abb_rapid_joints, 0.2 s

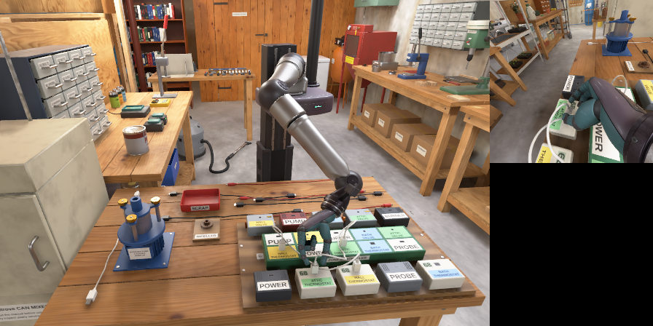R joints 31 95 52 65 45 -73 -1, 718 -180 97, 65 -17 -74, -25 -97 0, 14, tips 15 26 125, 15 68 125, 6 43 74, -10 41 66, -21 39 60. Torso joints 904. Base. Camera 1221 -490 670, -87 21 -45, 25 97 -1
MoveAbsJ [31.1,95.3,52.4,65.0,44.7,-72.9,-0.8], vmax, fine, tool0;
g_MoveTo 14.2;
Set_thumb [15.1,26.2,124.5];
Set_index [14.9,67.5,125.4];
Set_middle [6.1,43.4,73.8];
Set_ring [-9.8,40.6,65.8];
Set_little [-21.5,38.7,59.8];
Set_torso [904.3];
Set_base [0.0,0.0,0.0];

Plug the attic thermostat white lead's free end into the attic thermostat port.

MoveAbsJ [31.1,95.4,52.4,65.2,44.7,-73.1,-0.5], vmax, fine, tool0;
g_MoveTo 7.0;
Set_thumb [15.1,31.2,124.5];
Set_index [14.8,62.5,125.4];
Set_middle [5.7,43.8,73.4];
Set_ring [-9.8,40.7,65.9];
Set_little [-21.3,38.7,59.9];
